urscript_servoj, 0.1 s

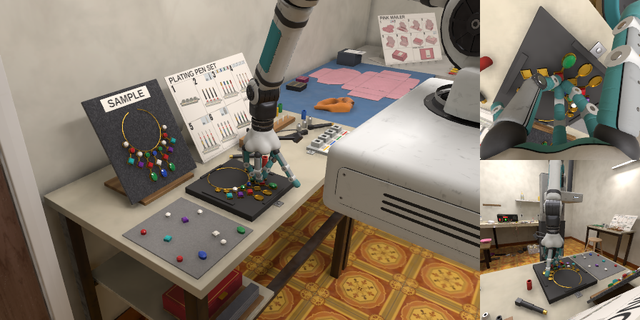R joints 25 71 80 0 29 -103, 586 -244 792, 0 0 -100, 21 98 0, 4, tips 0 -10 147, 109 -35 133, 6 7 148, -7 8 148, -111 -36 131. Torso joints 832. Base. Camera -3 551 1371, 57 -68 -47, -77 -64 0
servoj([0.4358, 1.2377, 1.3909, 0.0008, 0.5138, -1.7939])
rq_move(248)
set_thumb([0.000, -0.010, 0.147])
set_index([0.109, -0.035, 0.133])
set_middle([0.006, 0.007, 0.148])
set_ring([-0.007, 0.008, 0.148])
set_little([-0.111, -0.036, 0.131])
set_torso([0.832])
set_base([0.000, 0.000, 0.0000])

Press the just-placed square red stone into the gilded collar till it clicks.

servoj([0.4354, 1.2392, 1.3891, 0.0010, 0.5152, -1.6842])
rq_move(255)
set_thumb([0.000, -0.006, 0.147])
set_index([0.112, -0.036, 0.129])
set_middle([0.002, 0.003, 0.149])
set_ring([-0.002, 0.003, 0.149])
set_little([-0.113, -0.036, 0.129])
set_base([0.000, 0.000, 0.0002])
